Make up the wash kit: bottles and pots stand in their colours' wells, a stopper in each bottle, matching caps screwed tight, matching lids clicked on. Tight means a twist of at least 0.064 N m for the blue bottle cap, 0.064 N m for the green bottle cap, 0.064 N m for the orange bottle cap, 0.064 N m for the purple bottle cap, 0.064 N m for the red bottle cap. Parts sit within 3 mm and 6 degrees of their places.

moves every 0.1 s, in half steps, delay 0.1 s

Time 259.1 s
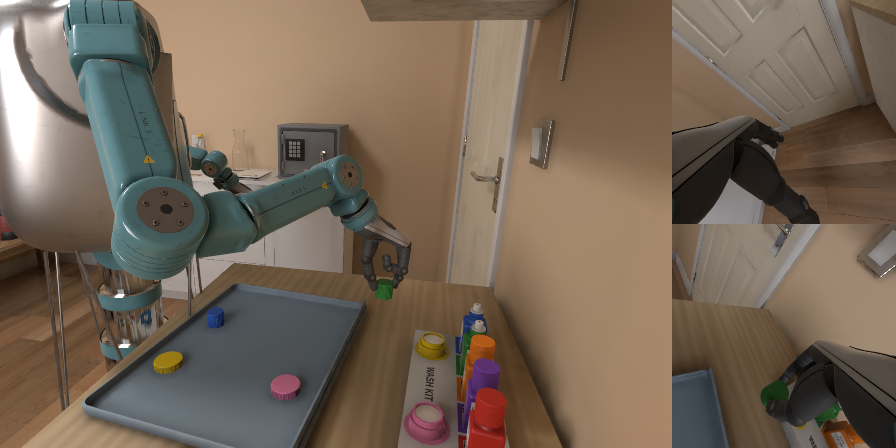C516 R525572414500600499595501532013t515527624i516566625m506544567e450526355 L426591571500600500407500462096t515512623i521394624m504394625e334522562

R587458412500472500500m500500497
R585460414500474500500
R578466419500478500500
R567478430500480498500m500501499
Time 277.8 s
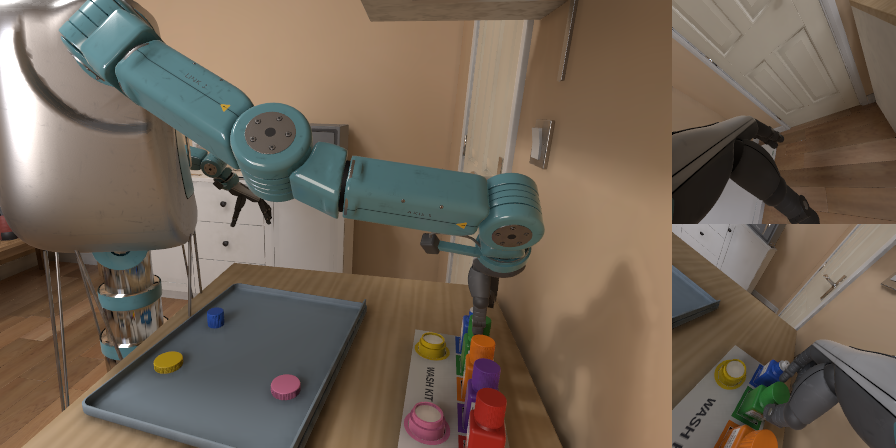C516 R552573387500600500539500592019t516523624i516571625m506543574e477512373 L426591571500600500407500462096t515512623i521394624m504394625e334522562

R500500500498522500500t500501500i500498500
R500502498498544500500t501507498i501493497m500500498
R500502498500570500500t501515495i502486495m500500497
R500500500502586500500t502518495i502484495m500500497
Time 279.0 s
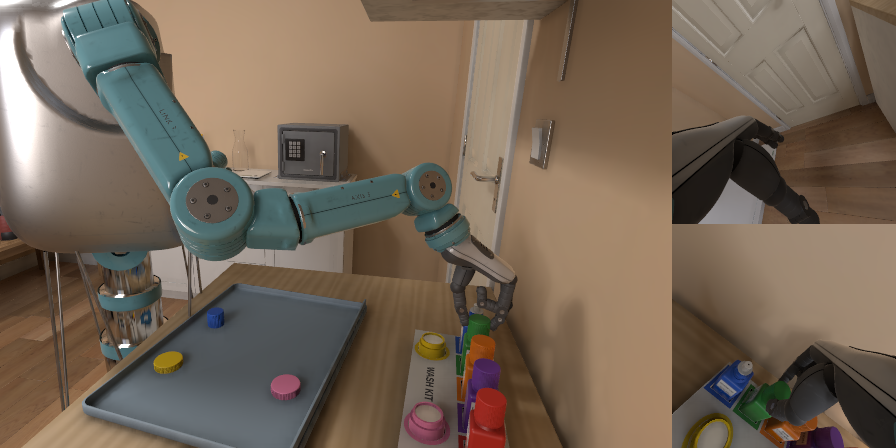C516 R552574387500600500590500456013t515527624i515566625m507543566e462532375 L426591571500600500407500462096t515512623i521394624m504394625e334522562

R500500502498600502500
R500500504498598502500
R500500504500598502500m500501499
R500500502500592502500
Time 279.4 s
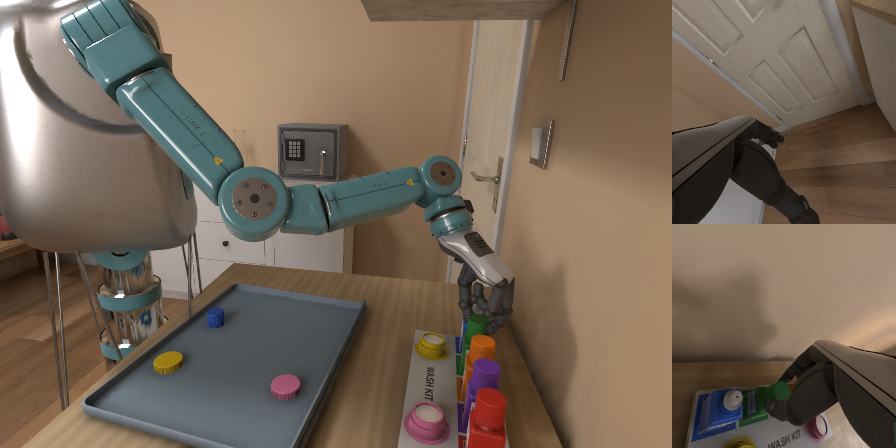C516 R552574387501600500538500408013t515527624i515566625m507543564e472528394 L426591571500600500407500462096t515512623i521394624m504394625e334522562

R500500502500580502500
R498498504500558502500
R498498504500530500500
hold
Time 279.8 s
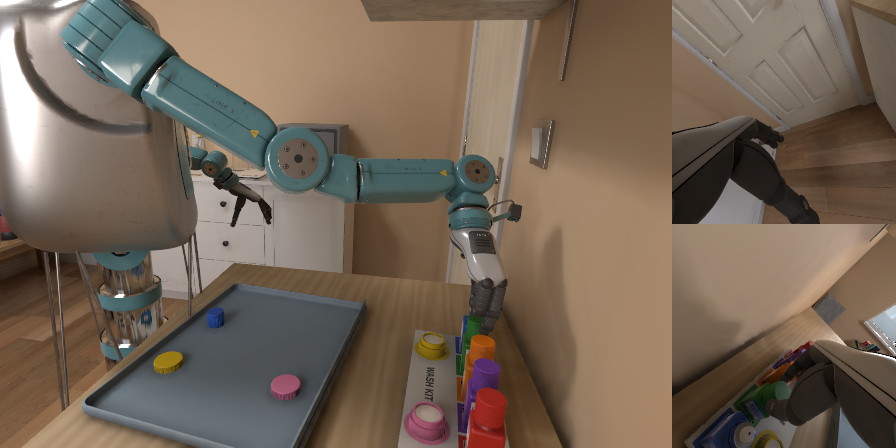C516 R552574387500600500488500401013t515527624i515566625m507544563e483515404 L426591571500600500407500462096t515512623i521394624m504394625e334522562

hold
R500500500500496502500t501515496i502485496m500501500
R500500500500492502500t501506499i501494499
R500500500500484500500t500499500i500501500m500499500
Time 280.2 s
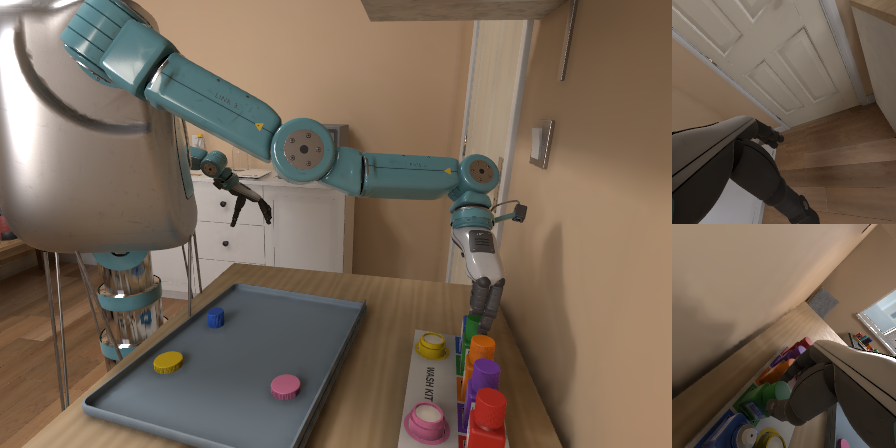C516 R552574387500600500488500401014t515527624i515567625m507545563e482515404 L426591571500600500407500462096t515512623i521394624m504394625e334522562

R500500500500472500500t500499500m500499500
R500500500500448500500t500498500i500501500
R500500500500424500500t500498500i500502500
R498502500500410500500t500495500i500504500m500500501
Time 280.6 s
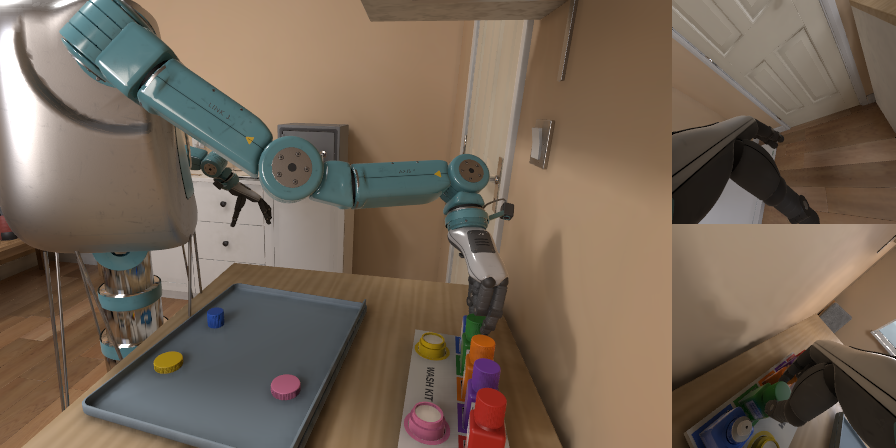C516 R552574387500600500517500402017t515525624i515568625m507544563e474527396 L426591571500600500407500462096t515512623i521394624m504394625e334522562

R500500500500404500500i500504500m500499505e438538412
R500500500502402500500i500503500m500499507
R500500500502400500500i500502500m500499507
R500500500502400500500m499500506
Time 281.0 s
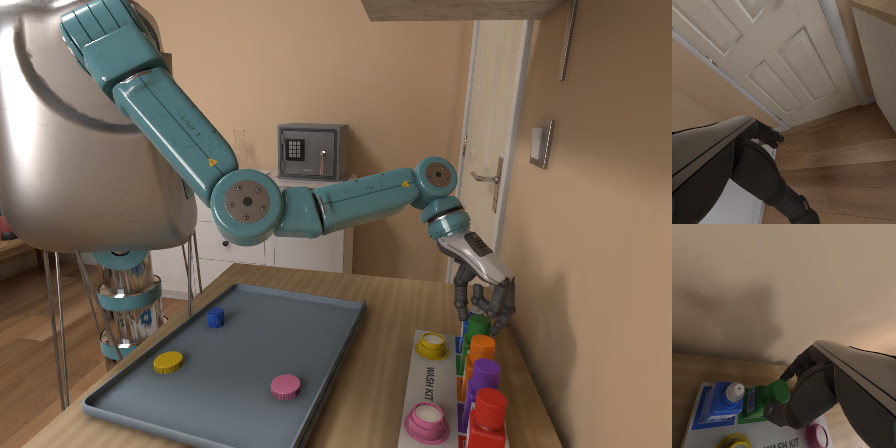C516 R552574387499600499577500436022t515521624i515573625m507543569e462533378 L426591571500600500407500462096t515512623i521394624m504394625e334522562

R502498500502402500500
R502498498502402500500m500501503
R502498498502402500500
R502498498502402500500
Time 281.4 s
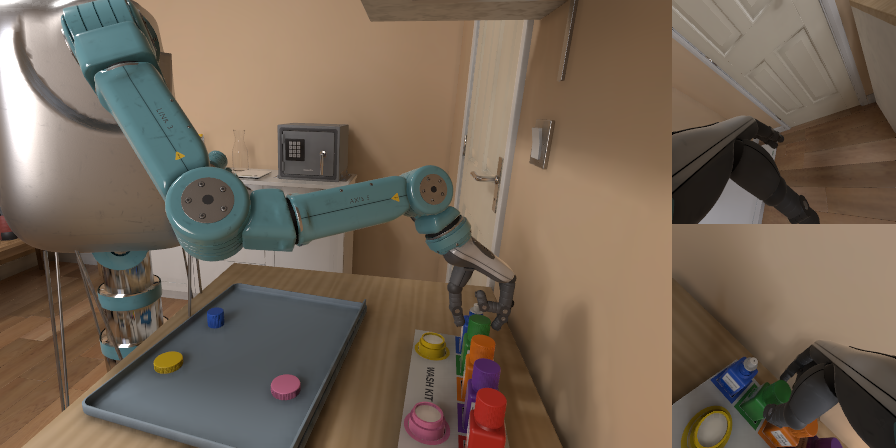C516 R552574387499600499600501504024t515520624i515574625m506543574e459527364 L426591571500600500407500462096t515512623i521394624m504394625e334522562

R502498498502404500500
R504498496504406500500
R504498496502408500500
R502498500502416498500
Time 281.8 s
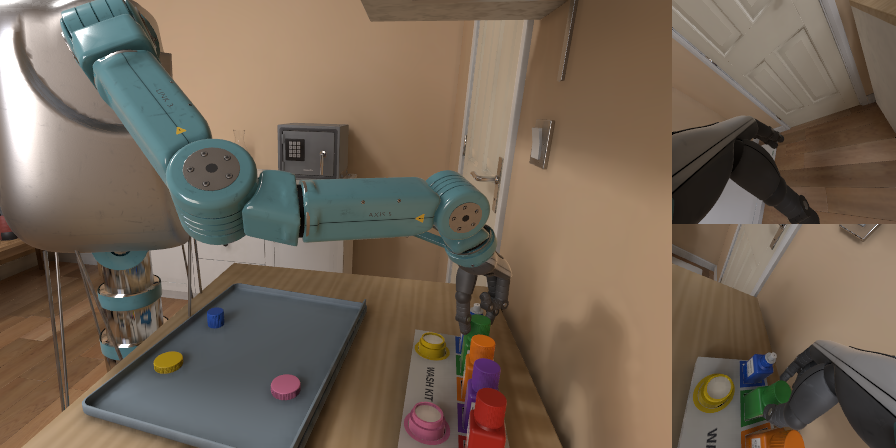C516 R552574387499600499574501567024t515520624i515574625m507544574e468519365 L426591571500600500407500462096t515512623i521394624m504394625e334522562

R502498502502430500500
R500498502500452500500
hold
hold
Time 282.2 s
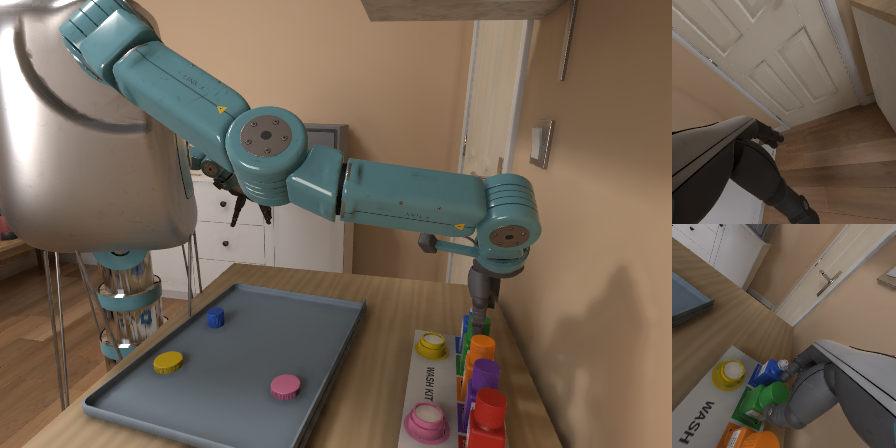C516 R552574387500600500539500592024t515520624i515574625m507544574e478511373 L426591571500600500407500462096t515512623i521394624m504394625e334522562

R500500498500500500500
hold
hold
Rt500501500
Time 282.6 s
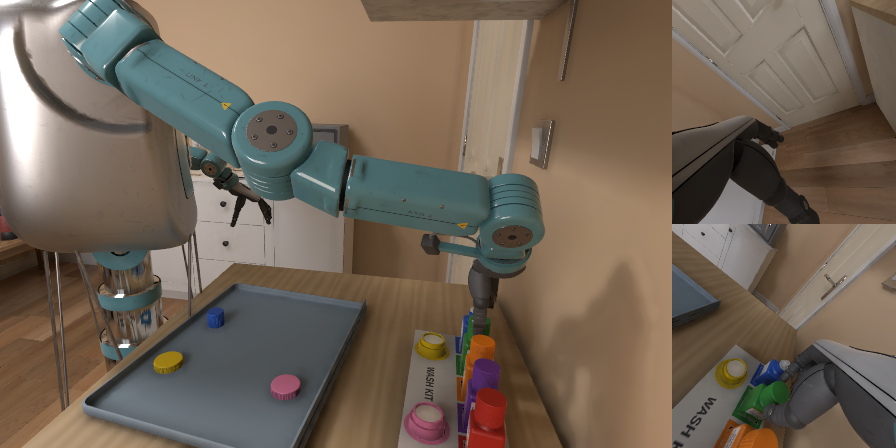C516 R552574387500600500538500592024t515520624i515574625m507544574e478511374 L426591571500600500407500462096t515512623i521394624m504394625e334522562

R500500500500502500500t500506500i500494500
R500500500500508500500t500512500i500488500
R500500500500516500500t500512500i501488500
R500502498500528500500t500503499i501497499
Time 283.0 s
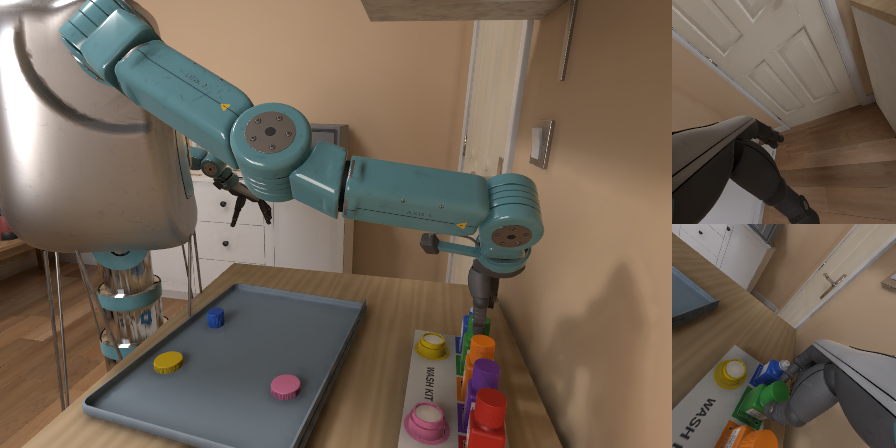C516 R552574387500600500542500591015t515526625i515568626m507544574e476513372 L426591571500600500407500462096t515512623i521394624m504394625e334522562

R500504498498554500500t502514495i503486495m500500498
R500504500500580500500t503527490i504475490m500500497
R498502502502590500500t504532487i504470487m500500497e433544463
R498502502502594498500m500500497
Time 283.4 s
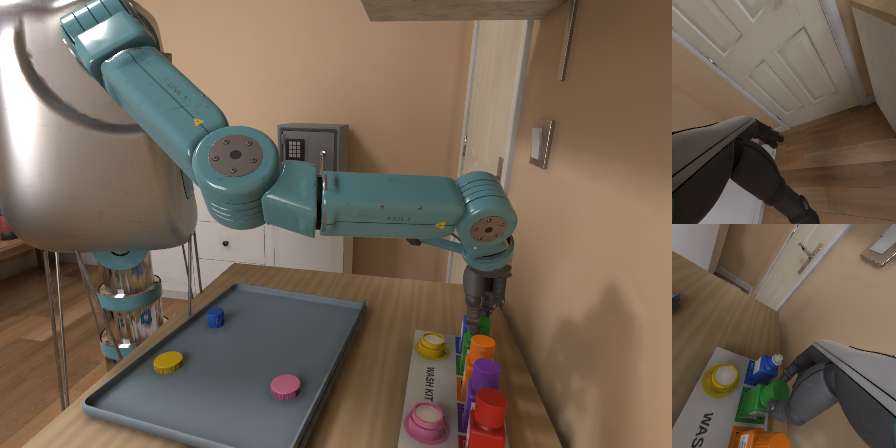C516 R552574387499600499577501564013t515527624i517566625m507544572e464521363 L426591571500600500407500462096t515512623i521394624m504394625e334522562

R500502502500596498500t505532487i503470487m500500497e463542509
R500502502500598500500t506531488i501469487m500500497
R500502500500600500500t507531488m500500497
R502502500500598500500
